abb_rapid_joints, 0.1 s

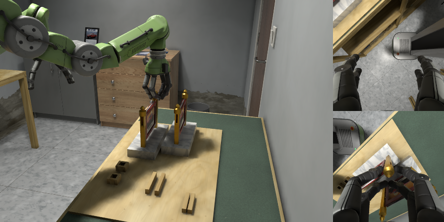R joints -8 38 13 57 126 139 130, 634 -119 180, 0 0 -100, 100 8 0, 23, tips 19 -19 147, 18 21 147, -18 6 143, -18 -9 143. L joints 1 -60 79 100 124 165 112, 307 128 222, -1 -30 -95, -100 2 0, 126, tips 18 74 147, 18 -74 147, -18 -74 147, -18 74 147. Torso joints 812. Base. Camera 58 -990 549, 54 75 -38, 82 -58 1
T_ROB_R: MoveAbsJ [-8.1,38.0,13.3,57.3,126.3,139.5,129.9], vmax, fine, tool0;
T_ROB_R: g_MoveTo 23.3;
T_ROB_R: Set_thumb [18.7,-18.5,146.6];
T_ROB_R: Set_index [18.4,20.7,146.7];
T_ROB_R: Set_middle [-18.4,6.4,142.6];
T_ROB_R: Set_ring [-18.4,-8.8,142.9];
T_ROB_L: MoveAbsJ [1.4,-60.0,78.5,100.4,124.5,165.0,111.6], vmax, fine, tool0;
T_ROB_L: g_MoveTo 126.1;
T_ROB_L: Set_thumb [18.4,74.0,146.6];
T_ROB_L: Set_index [18.4,-74.1,146.5];
T_ROB_L: Set_middle [-18.4,-74.1,146.5];
T_ROB_L: Set_ring [-18.4,74.1,146.5];
Set_torso [812.3];
Set_base [0.0,0.0,0.0];

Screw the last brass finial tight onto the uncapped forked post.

T_ROB_R: MoveAbsJ [-8.2,39.5,14.4,53.0,128.7,136.0,106.0], vmax, fine, tool0;
T_ROB_R: g_MoveTo 32.6;
T_ROB_R: Set_thumb [18.7,-22.9,146.6];
T_ROB_R: Set_index [18.4,25.5,146.7];
T_ROB_R: Set_middle [-18.4,18.4,144.6];
T_ROB_R: Set_ring [-18.4,-18.8,144.9];
Set_base [-0.1,0.1,0.0];
